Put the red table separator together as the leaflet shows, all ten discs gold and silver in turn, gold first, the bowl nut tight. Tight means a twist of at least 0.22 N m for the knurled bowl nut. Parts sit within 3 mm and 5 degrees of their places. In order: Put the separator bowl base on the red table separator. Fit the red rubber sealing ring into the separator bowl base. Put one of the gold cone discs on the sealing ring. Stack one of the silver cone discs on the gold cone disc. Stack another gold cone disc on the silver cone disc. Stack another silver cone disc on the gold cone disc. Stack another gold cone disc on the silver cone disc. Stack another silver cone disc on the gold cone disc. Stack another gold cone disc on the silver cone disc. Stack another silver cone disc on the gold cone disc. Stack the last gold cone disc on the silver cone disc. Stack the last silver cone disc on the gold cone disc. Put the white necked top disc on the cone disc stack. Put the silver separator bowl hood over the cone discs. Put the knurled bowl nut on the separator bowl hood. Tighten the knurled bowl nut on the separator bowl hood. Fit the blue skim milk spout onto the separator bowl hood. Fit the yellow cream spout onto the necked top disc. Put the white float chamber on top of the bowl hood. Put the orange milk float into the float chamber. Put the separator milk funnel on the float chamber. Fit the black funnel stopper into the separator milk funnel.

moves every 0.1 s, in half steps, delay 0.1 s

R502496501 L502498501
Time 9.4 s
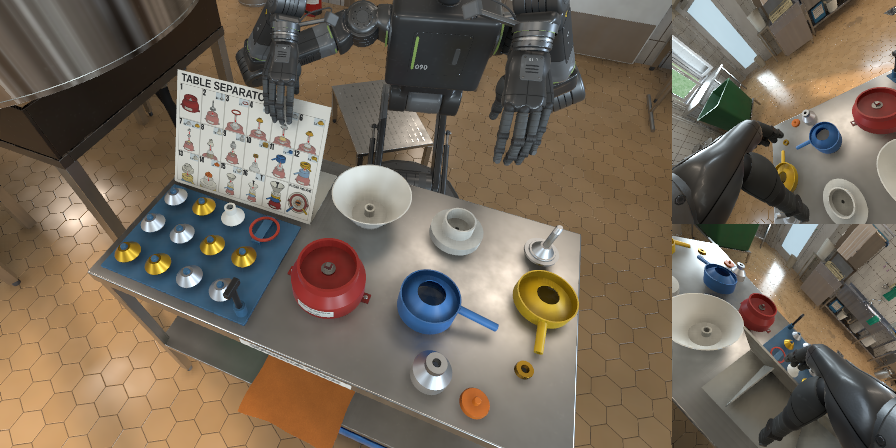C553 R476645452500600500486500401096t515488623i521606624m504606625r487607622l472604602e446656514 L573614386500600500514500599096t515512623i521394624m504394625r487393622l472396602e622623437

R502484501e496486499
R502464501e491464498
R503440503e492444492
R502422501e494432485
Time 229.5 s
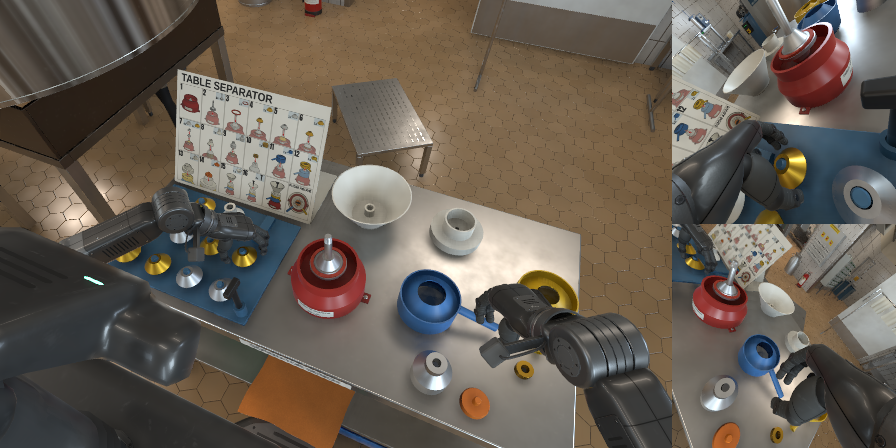C553 R565655312500600501488499599026t515526624i524567625m507567625r490541566l479540559e582611212 L448696377499600500407499463068t515495624i524412626m507411625r490460566l478461560e357657334

L500458500
L500474500
hold
L498498501
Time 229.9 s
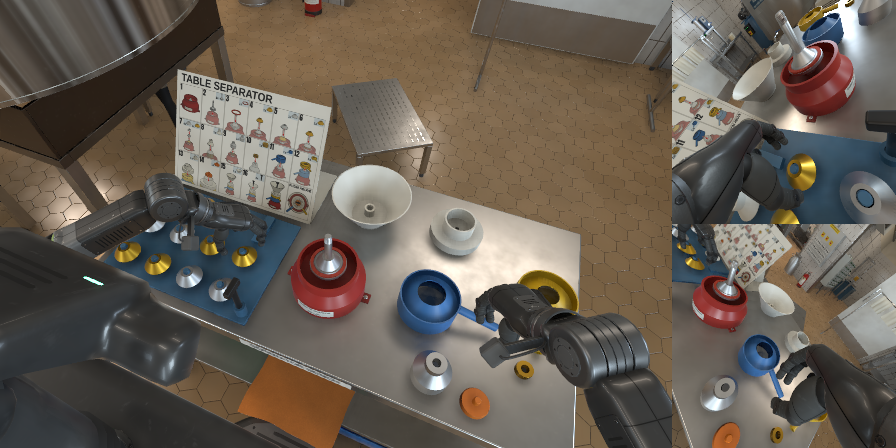C553 R565655312500600501488499599026t515526624i524567625m507567625r490541566l479540559e582611212 L448687378499600500407500463068t515495624i524412626m507411625r490460566l478461560e357655336

hold
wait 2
L500512500
L500526500
L500534500499500498500
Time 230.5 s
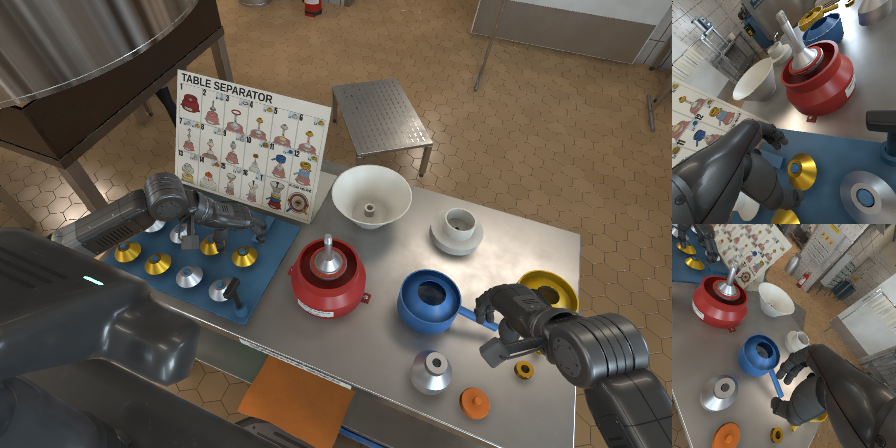C553 R565655312500600501488499599026t515526624i524567625m507567625r490541566l479540559e582611212 L448687378499600500407500463068t515495624i524412626m507411625r490460566l478461560e357655336

L500536500
L500532500
L500524500
L498512501
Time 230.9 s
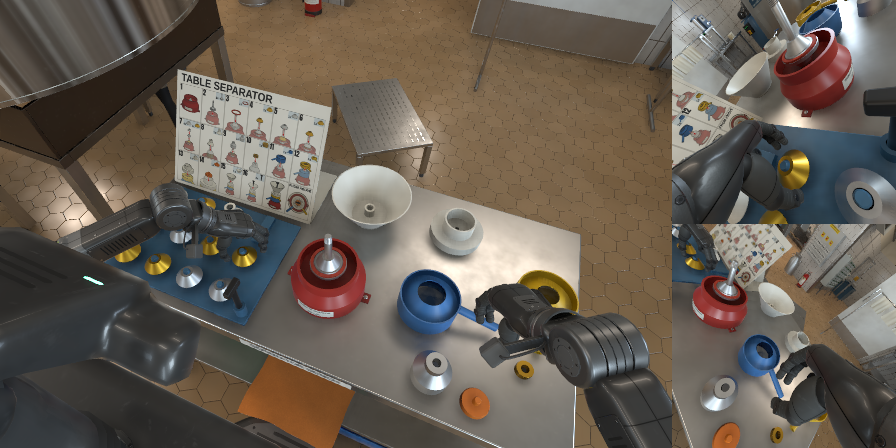C553 R565655312500600501488499599026t515526624i524567625m507567625r490541566l479540559e582611212 L448695378500600500407500463068t515495624i524411626m507411625r490460566l478461560e357657334

hold
hold
hold
Lt500494500i500504500m500505500
L499500498
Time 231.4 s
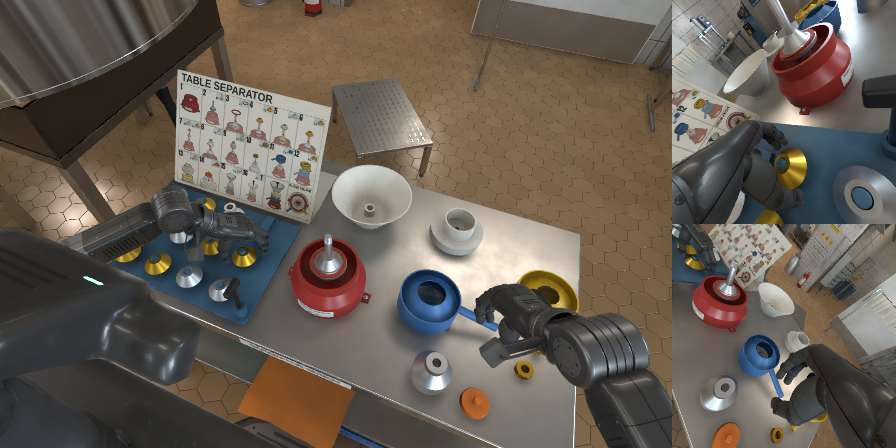C553 R565655312500600501488499599026t515526624i524567625m507567625r490541566l479540559e582611212 L448697378500600500407500463068t515495624i524411626m507411625r490460566l478461560e357658334

Lt500495500i500504500m500505500
Lt500497500i500504500m500504500
Li500501500m500502500r500500499l501500499
Lt500497500i500501500r500500498l501500498
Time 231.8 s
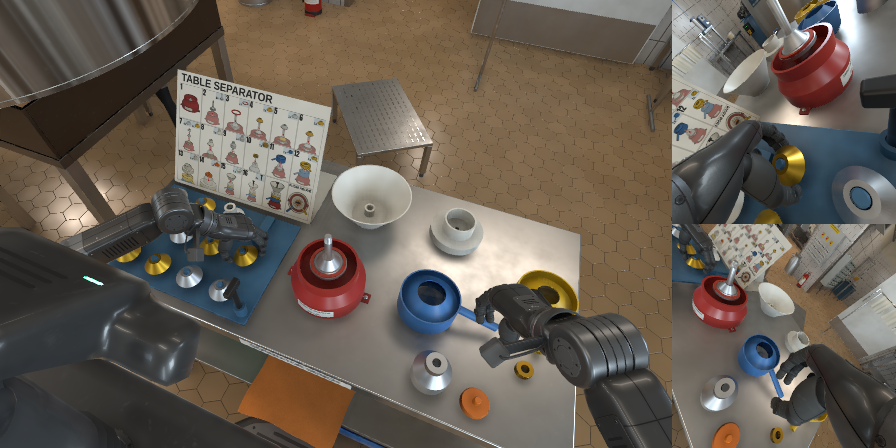C553 R565655312500600501488499599026t515526624i524567625m507567625r490541566l479540559e582611212 L448697377500600500407500463056t515489624i524417626m507418626r490460566l478461560e357658334

Lt500499500m500501500r500499500l501500500
Lt500498500i500502500m500502500r500500499l500500499
Lt500501500m500500499r500500501l500500501
Li500501500
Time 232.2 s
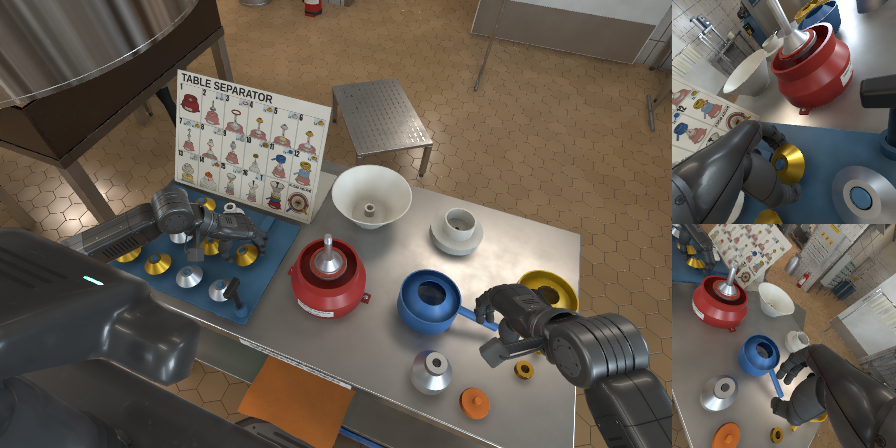C553 R565655312500600501488499599026t515526624i524567625m507567625r490541566l479540559e582611212 L448697377500600500407500463054t515487624i524418626m507419626r490460565l479461559e357658334

Lm500499500
hold
hold
Lt500505500i500494500m500494500
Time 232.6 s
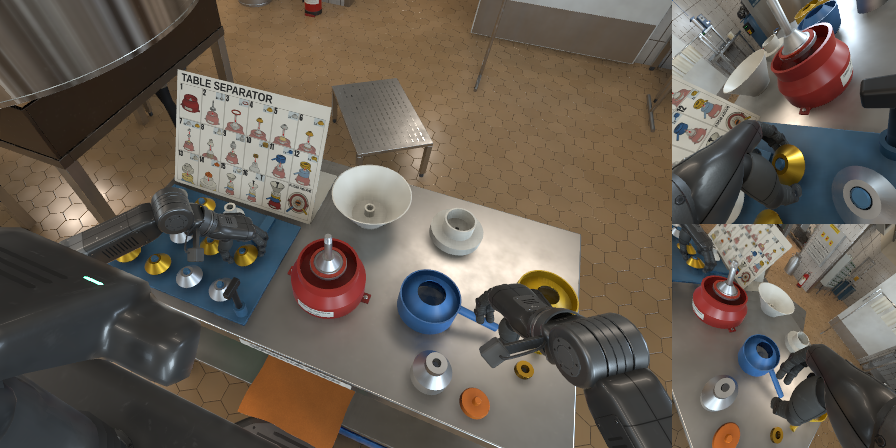C553 R565655312500600501488499599026t515526624i524567625m507567625r490541566l479540559e582611212 L448697377500600500407500463055t515488624i524419626m507418625r490460566l479461560e357658334

Lt500507500i500492500m500493500
hold
hold
hold
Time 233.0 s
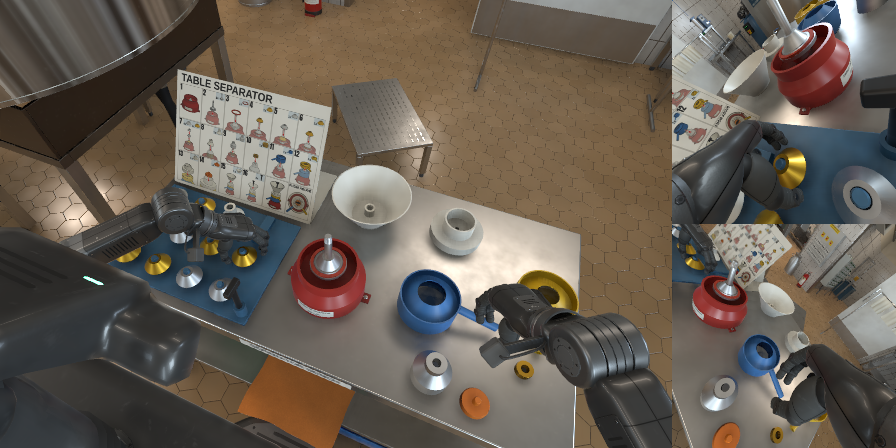C553 R565655312500600501488499599026t515526624i524567625m507567625r490541566l479540559e582611212 L448697377500600500407500463069t515495624i524411626m507412625r490460566l479461560e357658334

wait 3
L498478501
L498456501
L499448503
L500458500
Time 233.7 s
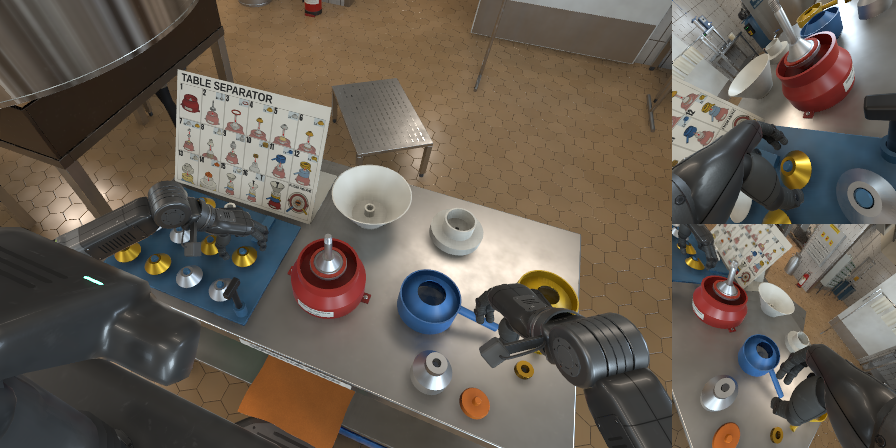C553 R565655312500600501488499599026t515526624i524567625m507567625r490541566l479540559e582611212 L448692378500600500407500463069t515495624i524411626m507412625r490460566l479461560e357657335

L500474500
hold
L498498501
hold
hold
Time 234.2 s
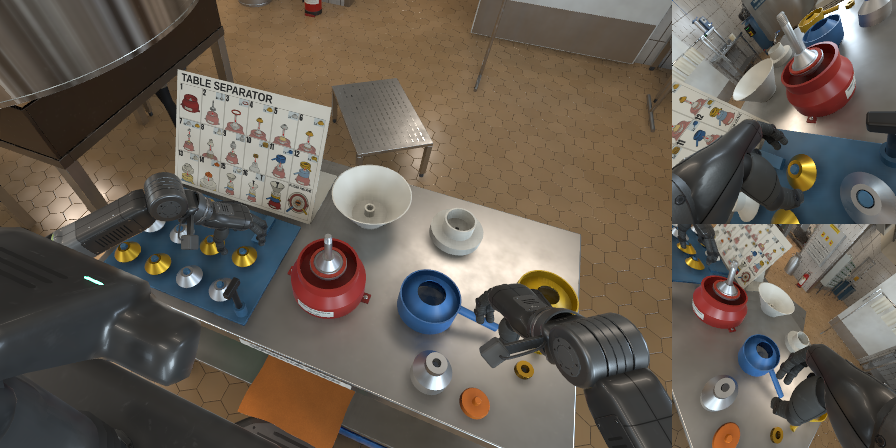C553 R565655312500600501488499599026t515526624i524567625m507567625r490541566l479540559e582611212 L448687378500600500407500463069t515495624i524411626m507412625r490460566l479461560e357655336

hold
L500512500
L500526500
L499534498
L497534499
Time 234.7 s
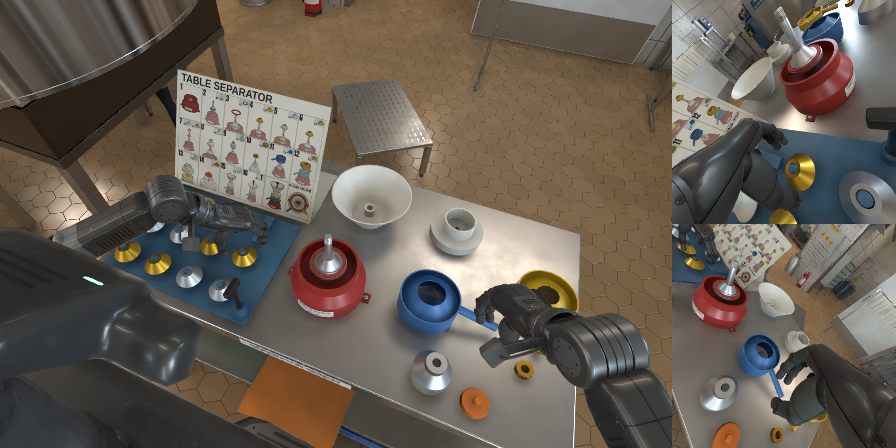C553 R565655312500600501488499599026t515526624i524567625m507567625r490541566l479540559e582611212 L448690378500600500407500463069t515495624i524411626m507412625r490460566l479461560e357656336

L497532499
L500524500
L500514500
hold
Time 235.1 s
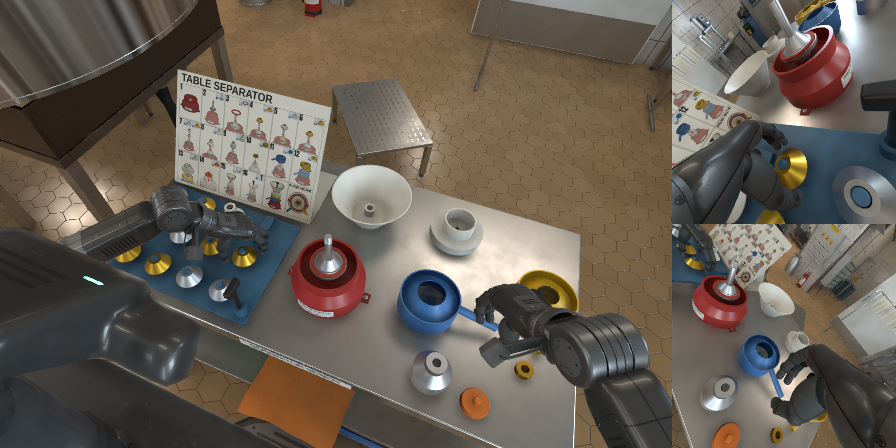C553 R565655312500600501488499599026t515526624i524567625m507567625r490541566l479540559e582611212 L448697378500600500407500463069t515495624i524411626m507412625r490460566l479461560e357658334

hold
hold
Lt500494500i500504500m500505500
hold
Li500504500m500505500
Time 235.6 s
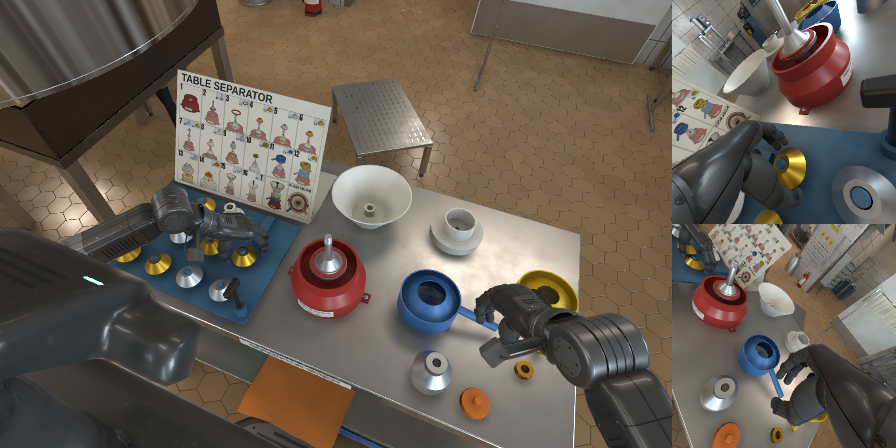C553 R565655312500600501488499599026t515526624i524567625m507567625r490541566l479540559e582611212 L448697378500600500407500463063t515492624i524413626m507414625r490460566l479461560e357658334

Lt500497500i500504500m500503500
Lt500501500i500499500m499500500
Lt500498500i500501500m500501500r500500499l500500499
Li500502500r500500501l500499500
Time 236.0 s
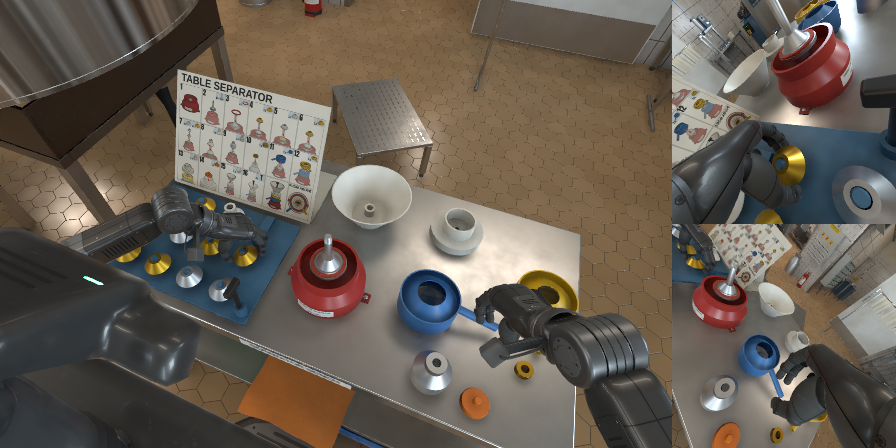C553 R565655312500600501488499599026t515526624i524567625m507567625r490541566l479540559e582611212 L448697378500600500407500463058t515490624i524416626m506417625r490460566l479461560e357658334

Li500501500r500500499l500500499
Lt500497500i500501500m500502500
Lt500499500m500501500r499500500l500500501
Li500501500r500500501
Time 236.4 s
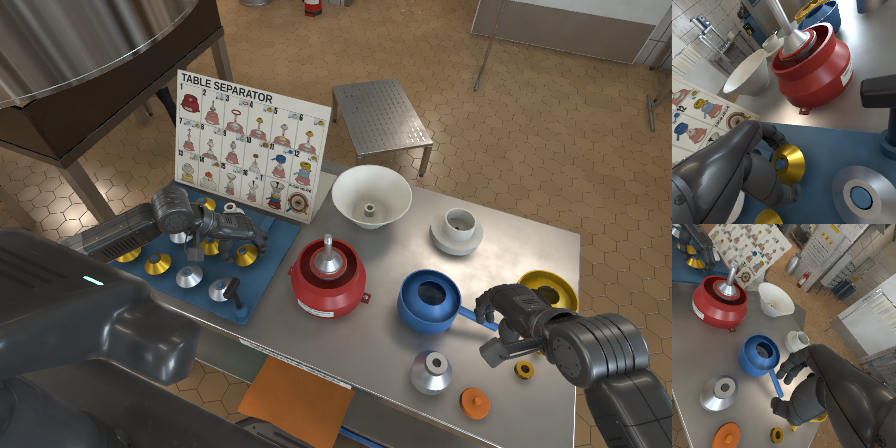C553 R565655312500600501488499599026t515526624i524567625m507567625r490541566l479540559e582611212 L448697378500600500407500463054t515487624i524417626m506419625r490460565l479461559e357658334

Lt500501500i500501500
hold
hold
hold
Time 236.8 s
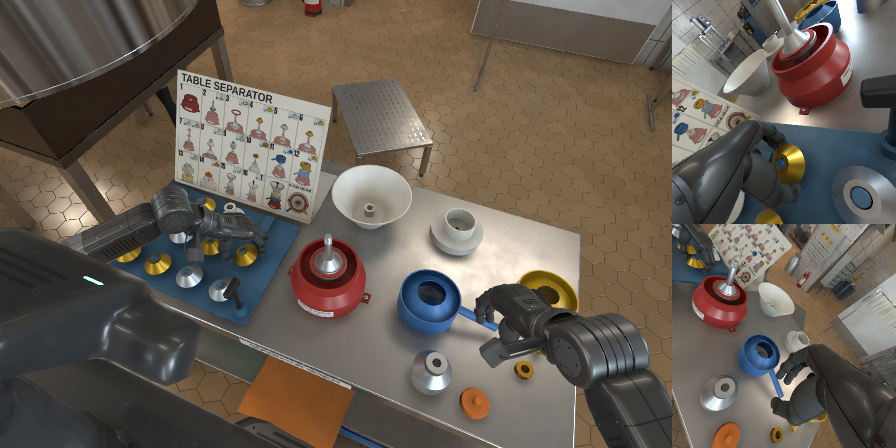C553 R565655312500600501488499599026t515526624i524567625m507567625r490541566l479540559e582611212 L448697378500600500407500463054t515488624i523418626m506419625r490460566l478461560e357658334

Lt500502500i500498500m500497500
Lt500508500i500493500m500492500
Lt500507500
hold
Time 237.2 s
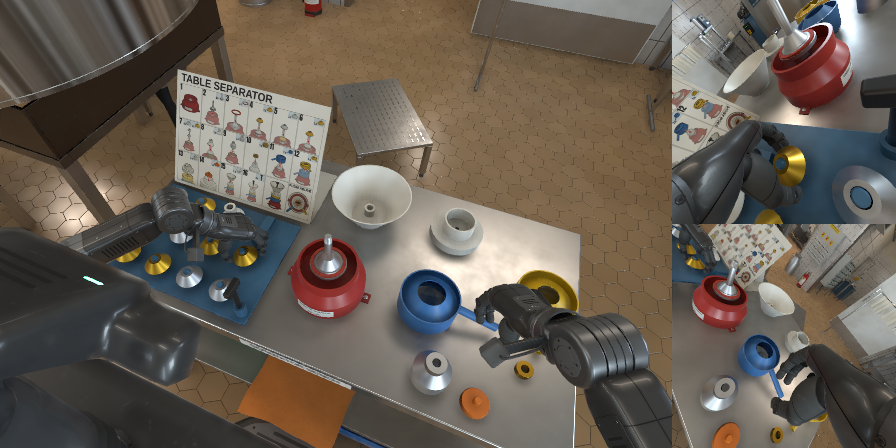C553 R565655312500600501488499599026t515526624i524567625m507567625r490541566l479540559e582611212 L448697378500600500407500463064t515492625i524414626m506414625r490460566l478461560e357658334

hold
hold
L498476501
L498456501
L500450500
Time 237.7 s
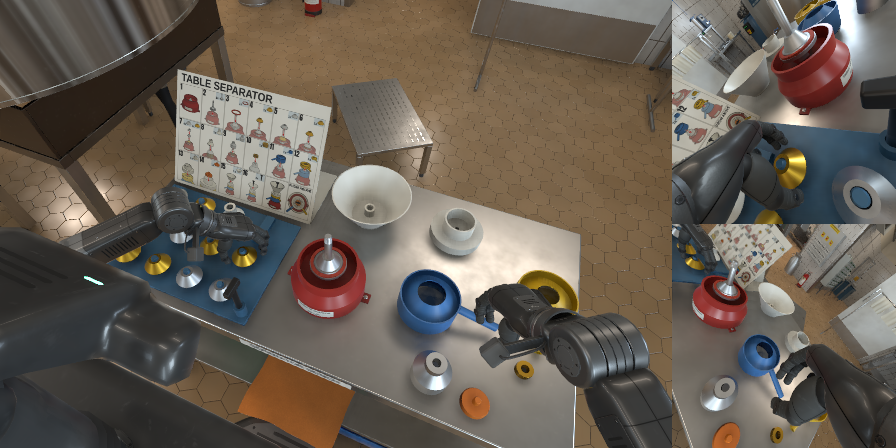C553 R565655312500600501488499599026t515526624i524567625m507567625r490541566l479540559e582611212 L448696377500600500407500463068t515495624i524411626m506411625r490460566l478461560e357657334

L499460498
L498474501
L498490501
hold
